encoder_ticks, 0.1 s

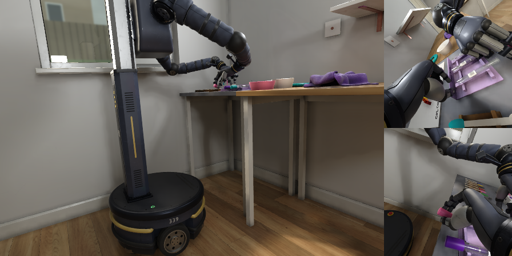R joints 55 22 -72 72 117 -69 -58, 446 26 819, -43 24 -87, -7 95 29, 15, tips 15 30 125, 24 58 126, 6 60 125, -10 43 56, -22 42 51. L joints 42 26 -39 77 83 -61 -56, 602 77 835, 13 -27 -95, -25 92 -30, 6, tips 15 -31 124, 15 -62 125, 7 -43 74, -10 -40 66, -21 -39 59. Torso joints 672. Base. Camera -304 -1181 807, 41 89 -17, 90 -43 -6
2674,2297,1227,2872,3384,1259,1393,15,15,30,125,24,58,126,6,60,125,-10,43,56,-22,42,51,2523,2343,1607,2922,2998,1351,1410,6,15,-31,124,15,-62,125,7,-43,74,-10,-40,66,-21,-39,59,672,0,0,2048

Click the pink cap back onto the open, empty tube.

2676,2293,1227,2864,3386,1254,1391,0,18,43,122,22,49,123,5,56,124,-11,44,55,-21,41,51,2521,2342,1607,2922,2997,1352,1411,6,15,-31,124,16,-62,126,7,-44,74,-10,-40,66,-21,-39,59,672,0,0,2048
